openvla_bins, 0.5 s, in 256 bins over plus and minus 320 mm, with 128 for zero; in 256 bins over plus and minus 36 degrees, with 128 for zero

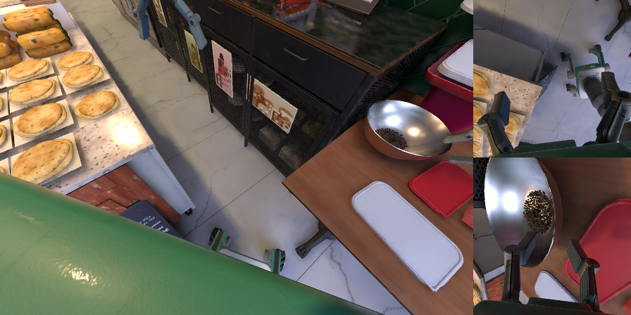R 575 -21 462, -37 0 93, 48 86 19, 48. L -136 -247 374, 0 54 84, 95 26 -17, 116. Base. Head 18 57. Camera 1220, 0 -54 -84

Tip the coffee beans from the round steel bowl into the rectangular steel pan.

124 131 142 128 128 128 105 128 128 128 128 128 128 255 128 128 128 128 128
